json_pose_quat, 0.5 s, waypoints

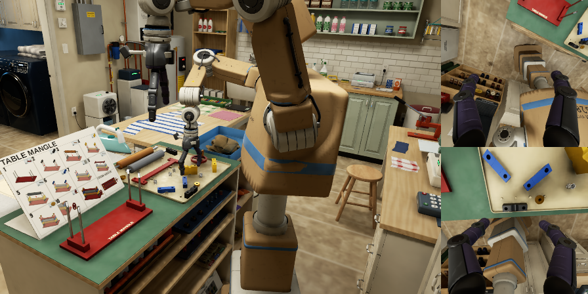R 323 -234 136, 0 0 -100, -52 -85 0, 89, tips 0 -53 146, 0 53 147. L 339 230 522, 0 0 -100, 0 -100 0, 126, tips 0 75 146, 0 -74 147. Base. Camera 167 964 725, 3 -93 -38, -100 -5 4
{"right": {"position": [0.323, -0.234, 0.136], "rotation": [0.000, -0.963, 0.269, 0.000], "gripper": 0.089, "thumb": [0.000, -0.053, 0.146], "index": [0.000, 0.053, 0.147]}, "left": {"position": [0.339, 0.230, 0.522], "rotation": [0.000, 1.000, 0.000, 0.000], "gripper": 0.126, "thumb": [0.000, 0.075, 0.146], "index": [0.000, -0.074, 0.147]}, "base": [0.000, 0.000, 0.000]}

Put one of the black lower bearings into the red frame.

{"base": [0.018, -0.019, 0.079]}
